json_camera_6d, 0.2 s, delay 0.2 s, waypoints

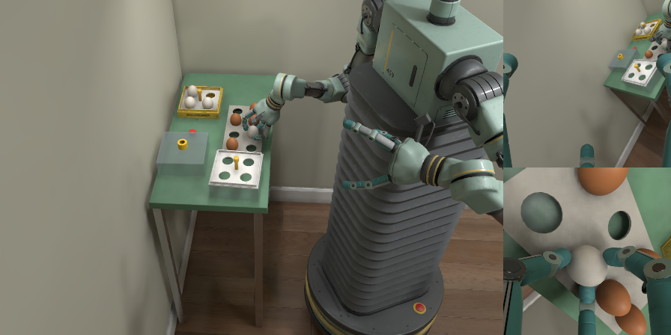R 8 -131 1779, -43 53 73, -32 -84 43, 37, tips 0 -27 146, 23 13 147, -22 13 147. L 227 -41 1071, -76 -28 59, 65 -42 64, 142, tips 0 82 147, 71 -41 147, -71 -41 147. Base. Camera 1217, -1 -70 -71
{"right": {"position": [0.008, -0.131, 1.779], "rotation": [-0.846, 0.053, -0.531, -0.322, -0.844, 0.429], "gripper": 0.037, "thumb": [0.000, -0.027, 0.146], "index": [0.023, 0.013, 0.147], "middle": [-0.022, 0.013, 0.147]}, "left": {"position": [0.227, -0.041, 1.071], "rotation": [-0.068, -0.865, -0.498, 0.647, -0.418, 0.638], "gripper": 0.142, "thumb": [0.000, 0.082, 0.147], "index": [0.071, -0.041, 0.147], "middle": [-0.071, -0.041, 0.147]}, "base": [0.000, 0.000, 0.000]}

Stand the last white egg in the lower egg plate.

{"right": {"position": [0.008, -0.135, 1.775], "rotation": [-0.846, 0.053, -0.531, -0.322, -0.844, 0.428], "gripper": 0.021, "thumb": [0.000, -0.021, 0.144], "index": [0.014, 0.008, 0.143], "middle": [-0.014, 0.008, 0.143]}, "left": {"position": [0.227, -0.040, 1.071], "rotation": [-0.067, -0.865, -0.497, 0.646, -0.417, 0.639], "gripper": 0.142, "thumb": [0.000, 0.082, 0.147], "index": [0.071, -0.041, 0.147], "middle": [-0.071, -0.041, 0.147]}, "base": [0.000, 0.000, 0.000]}
